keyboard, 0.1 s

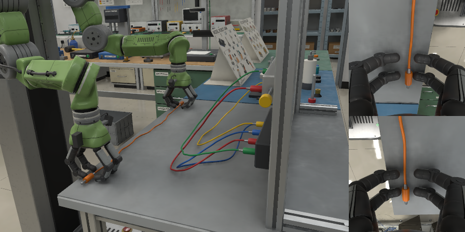R -212 398 695, 0 100 0, 92 0 -38, 21, tips 18 -18 130, 18 19 130, -18 19 130, -18 -18 130. L 6 398 1217, 1 100 0, -92 1 38, 21, tips 18 18 130, 18 -19 130, -18 -19 130, -18 19 130. Base. Camera 395, -2 33 94, 100 5 0

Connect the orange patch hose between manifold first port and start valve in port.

R> x3 thumb 0 3 -1 index 0 -3 0 middle 0 -3 0 ring 0 3 0 L> f1 x3 thumb 0 -2 0 index 0 2 0 middle 0 2 0 ring 0 -2 0
